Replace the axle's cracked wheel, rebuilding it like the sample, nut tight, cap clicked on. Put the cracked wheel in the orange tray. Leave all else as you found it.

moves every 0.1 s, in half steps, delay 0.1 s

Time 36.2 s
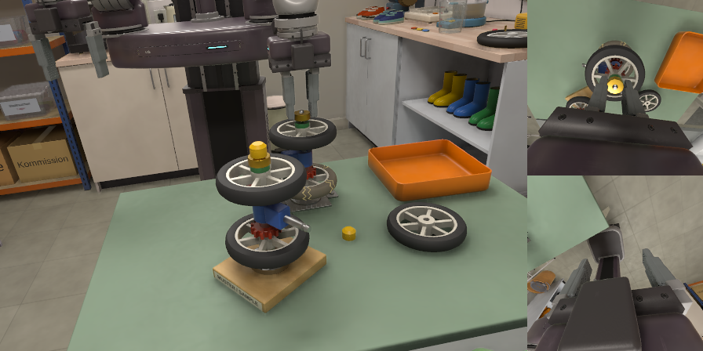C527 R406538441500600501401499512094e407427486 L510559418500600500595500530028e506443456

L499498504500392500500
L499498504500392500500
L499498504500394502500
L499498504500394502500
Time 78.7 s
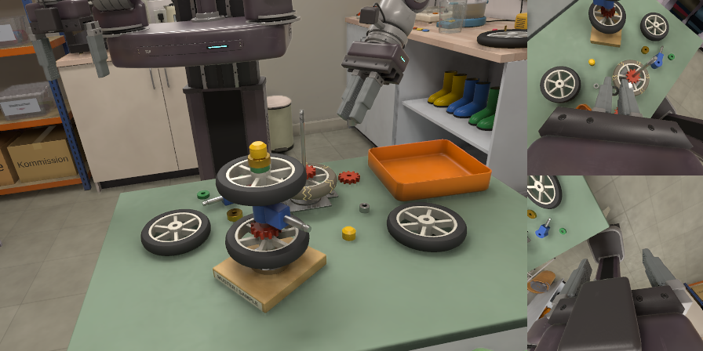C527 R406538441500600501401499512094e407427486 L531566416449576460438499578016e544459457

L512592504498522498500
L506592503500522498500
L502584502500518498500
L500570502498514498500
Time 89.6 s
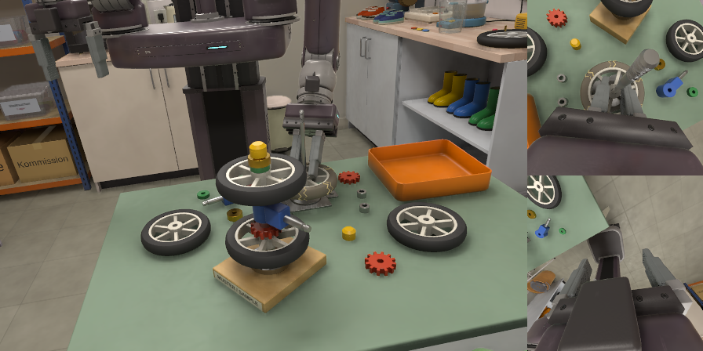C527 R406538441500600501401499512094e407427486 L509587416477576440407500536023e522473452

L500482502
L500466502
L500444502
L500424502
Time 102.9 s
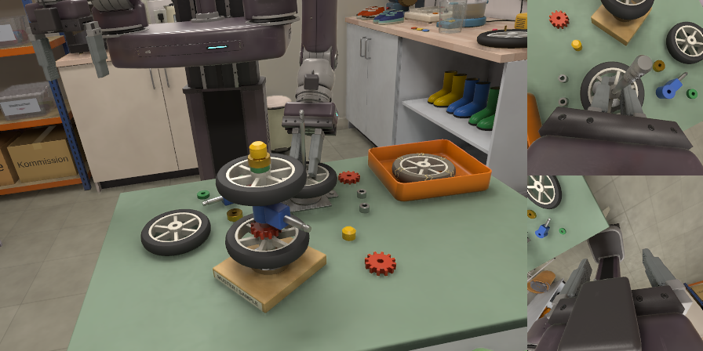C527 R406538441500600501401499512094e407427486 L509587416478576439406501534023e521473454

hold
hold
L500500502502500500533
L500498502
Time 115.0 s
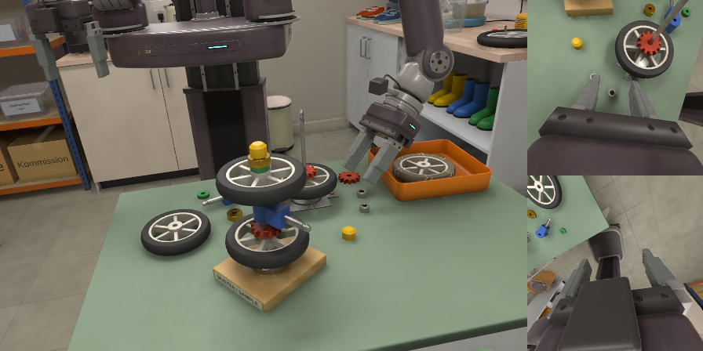C527 R406538441499600501401499512094e407427486 L533590416442577473458500591053e549482451

L498506502
hold
hold
hold
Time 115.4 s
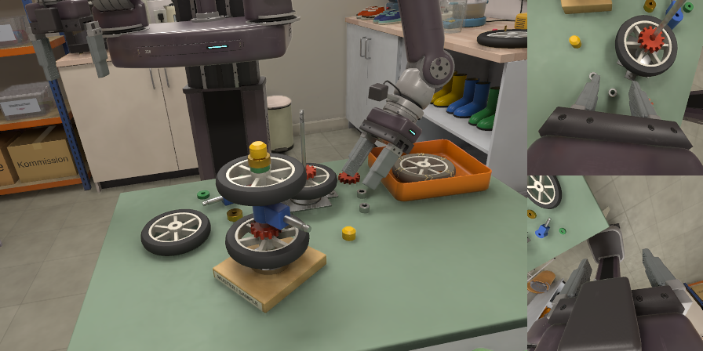C527 R406538441499600501401499512094e407427486 L533591416441576473458500591053e550483451

hold
hold
L497496504
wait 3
L498510502500500500485
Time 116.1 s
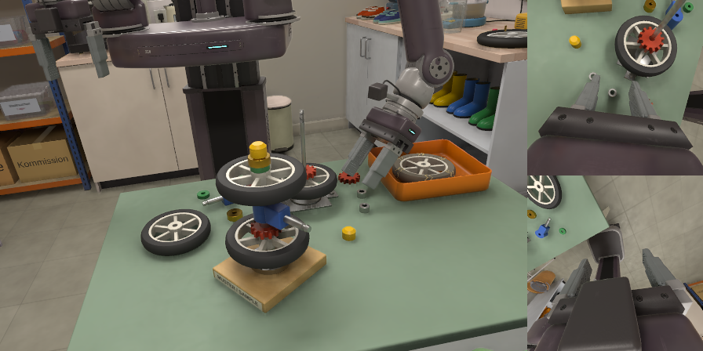C527 R406538441499600501401499512094e407427486 L533591416441576473458500591053e550482451

L498520502
L500524502
L500522502500500498500
L498514502
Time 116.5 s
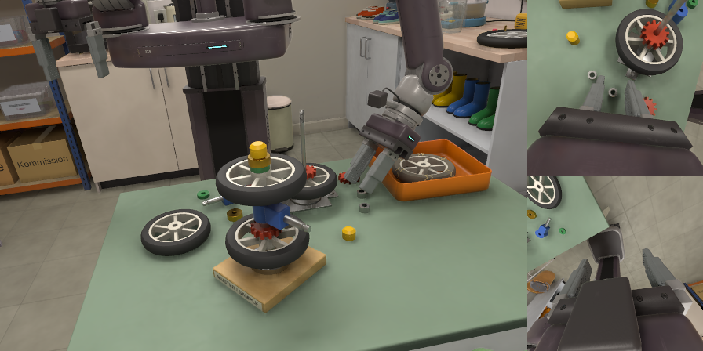C527 R406538441499600501401499512094e407427486 L533596416441576473458500591038e550487450

L497508504
hold
hold
hold
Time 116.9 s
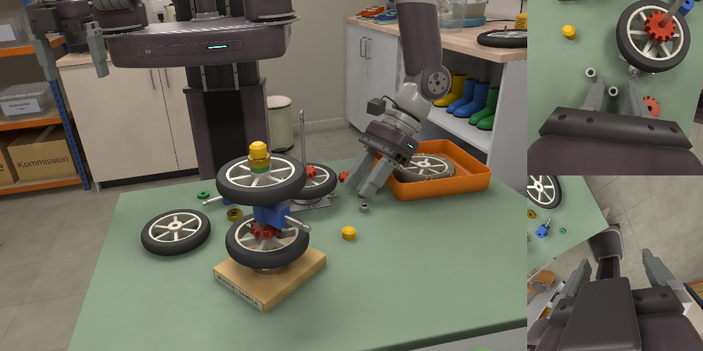C527 R406538441499600501401499512094e407427486 L533598416442577473458500591038e550488450

L500498500500500500472
hold
L498498502
hold
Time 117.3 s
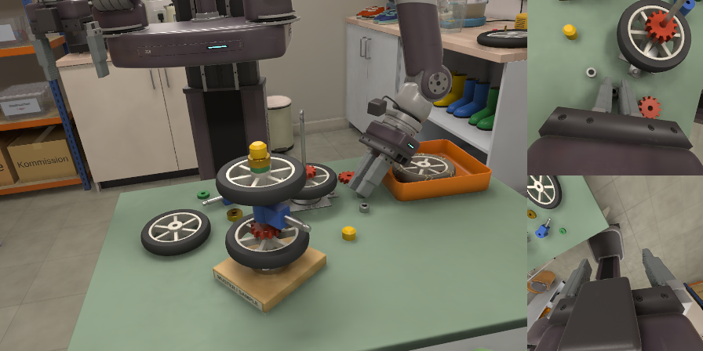C527 R406538441499600501401499512094e407427486 L533598416442577473458500591016e550488450

L498492502
L500480502
L498456502500494500500
L496428501500480500500
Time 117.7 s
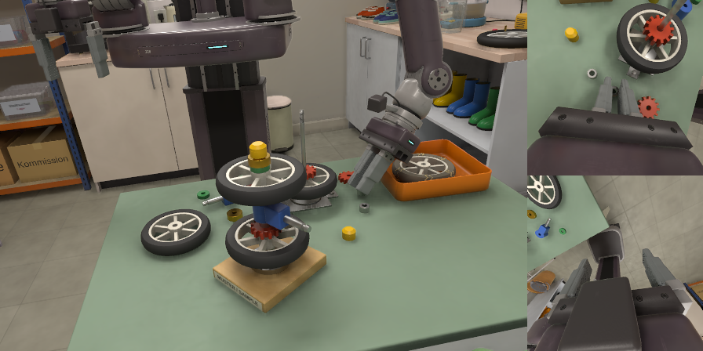C527 R406538441499600501401499512094e407427486 L533593416442577472456500590016e550484451

L492412501500472500500
L486410500500468502500
L478416499500466502500
L472422500500464502500
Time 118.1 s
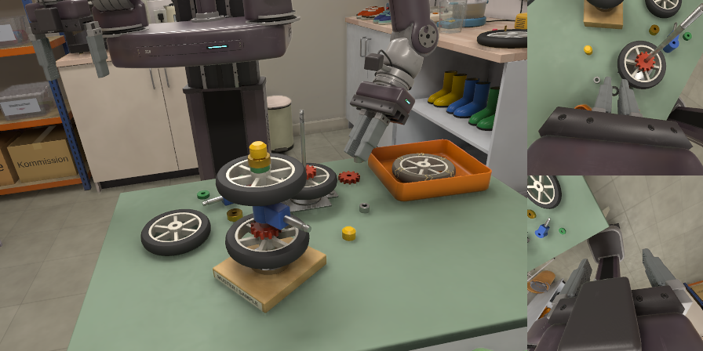C527 R406538442499600501401499512094e407427486 L531575416451577459436500577016e543465457

L464426501500464502500
L458430500498466502500
L451434501498466502500
L447436502500466502500
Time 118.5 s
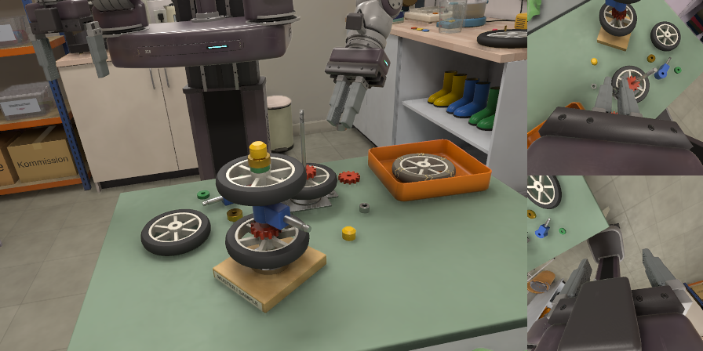C527 R406538441499600501401499512094e407427486 L522560415464577447417501556016e529450465

L443440502500468502500
L443450502500472500500
L451470503500478500500e448474527
L467492503500488502500e475492506
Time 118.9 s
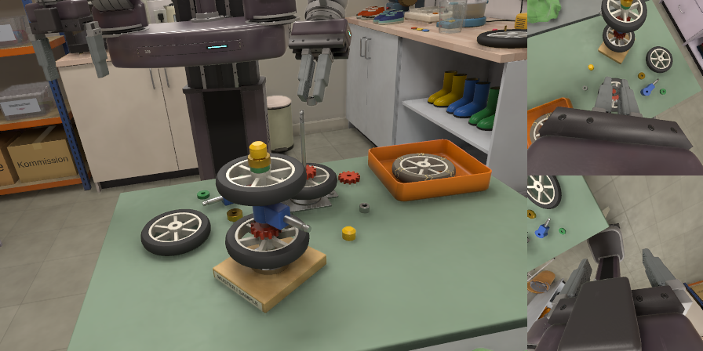C527 R406538442499600501401499512094e407427486 L511550416477577440407501537016e514441474

L484506500500494502500e491504495
L496510499e501508490
L500508502e503506490
Le503502494
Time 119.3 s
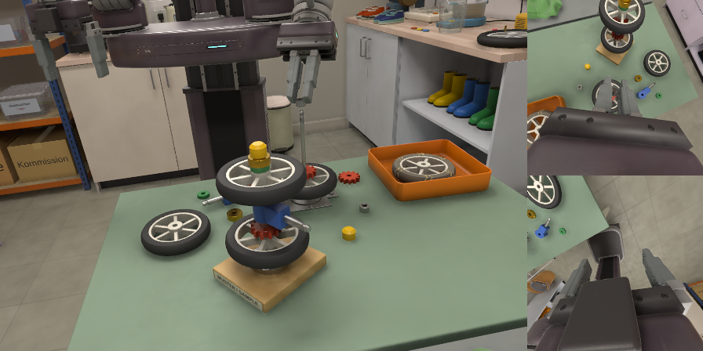C527 R406538441499600501401499512094e407427486 L509552415478577440406500535016e513442472

hold
hold
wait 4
L500498500
hold
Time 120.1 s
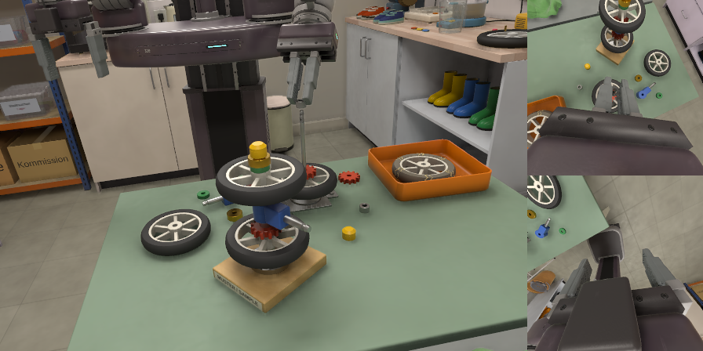C527 R406538442500600501401499512094e407427486 L509552415478577440406500535016e513442472

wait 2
L499500504
L501502504
L501504504
L500506502500498500500
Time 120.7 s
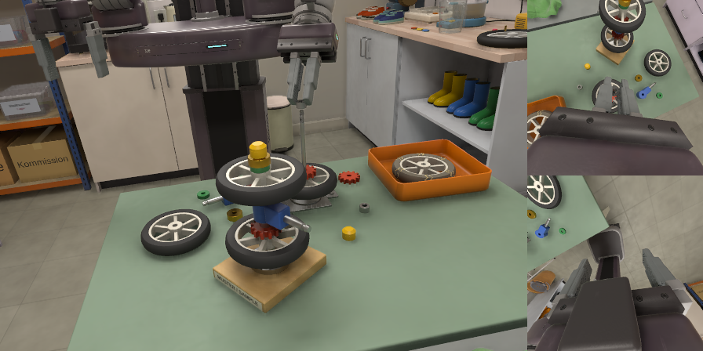C527 R406538442500600501401499512094e407427486 L509552416478577440406500535016e514442471

L500508502
L500510502
L500498502
hold
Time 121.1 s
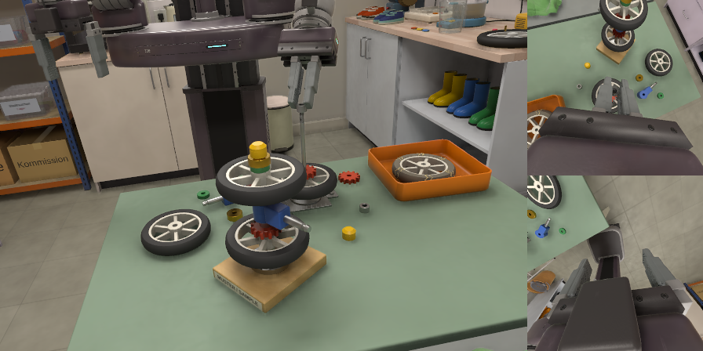C527 R406538442500600501401499512094e407427486 L509554416478577440406500534016e514443471

hold
hold
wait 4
L497498504
hold
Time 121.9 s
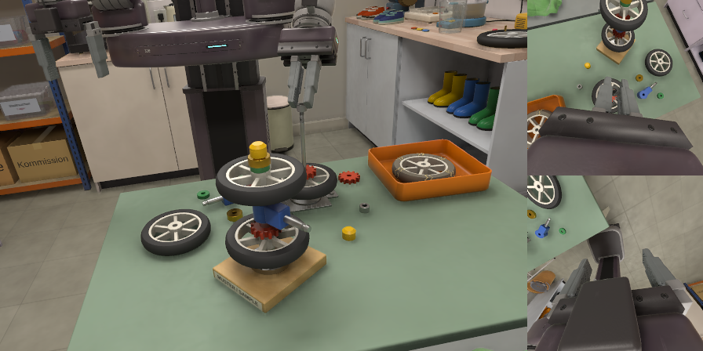C527 R406538441499600501401499512094e407427486 L509553416478577440406500534016e514443471

L498500502
L500504502
L500506502
L500506502
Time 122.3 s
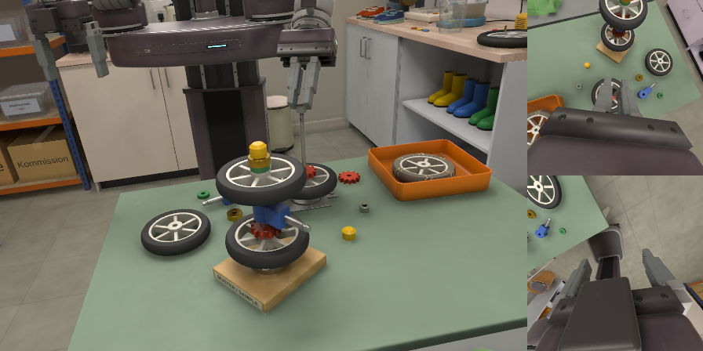C527 R406538441500600501401499512094e407427486 L509554416478577440406500534016e514444471

hold
hold
L500500502
L500518502
L502534500
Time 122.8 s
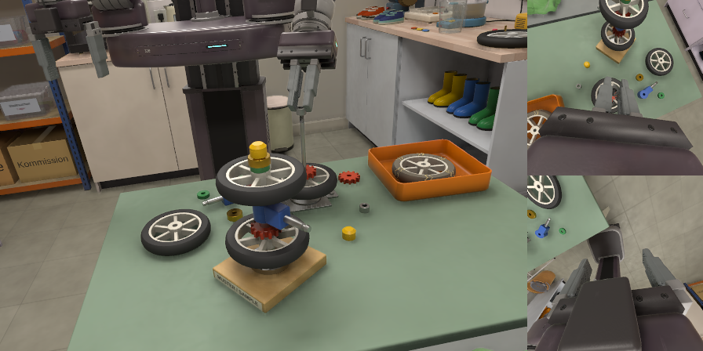C527 R406538442500600501401499512094e407427486 L509555416478577440406500534016e514446469

L502526500
hold
L500498502
hold
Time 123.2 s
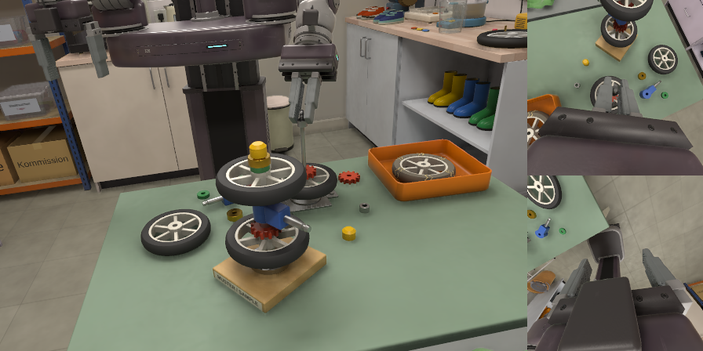C527 R406538441500600501401499512094e407427486 L509560416478577440406500534016e515449467

L500502502
L500520502
L500542502
L500564500
